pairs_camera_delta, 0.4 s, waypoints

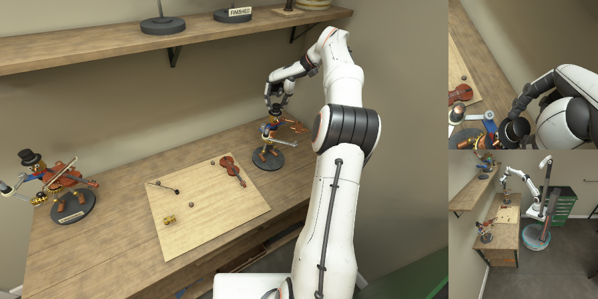R 222 -188 866, 2 72 70, -85 -35 38, 3, tips 1 48 176, 41 82 177, 10 63 98, -14 59 89, -31 57 80. Base. Head 0 45. Camera 803, 0 -71 -71

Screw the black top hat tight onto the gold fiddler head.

position x=+0 y=+0 z=+0 grip=-3 thumb thumb_x=+14 thumb_y=+4 thumb_z=-1 index index_x=-8 index_y=-5 index_z=-2 middle middle_x=+0 middle_y=+0 middle_z=-1 ring ring_x=+0 ring_y=+0 ring_z=-1 little little_x=+0 little_y=+0 little_z=+0 | base forward=+0 left=+0 turn_left=+0.0
